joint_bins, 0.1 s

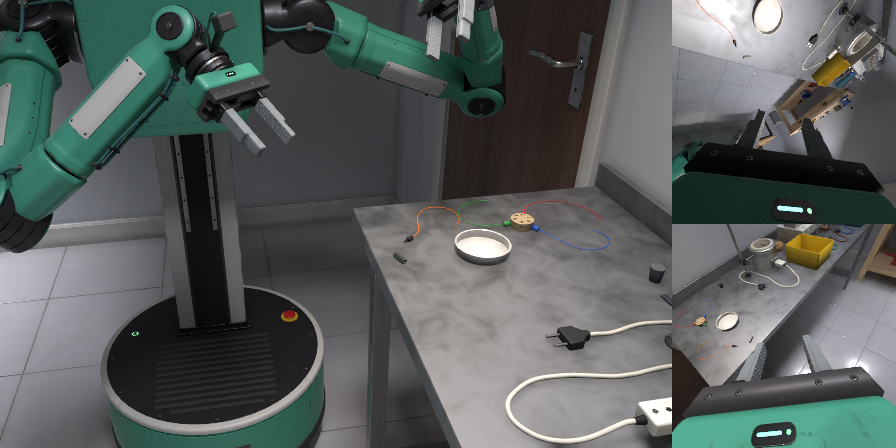R joints 61 3 -56 121 -150 95 38, 507 140 1034, 61 54 -58, 69 -72 5, 54. L joints 5 66 49 135 94 -96 -33, 405 427 1132, 73 -28 -63, 67 46 58, 54. Torso joints 543. Camera 1351 75 1369, -86 16 -49, 19 98 0

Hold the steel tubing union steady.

137 122 111 119 122 127 150 126 126 125 129 126 131 127 158 126 128
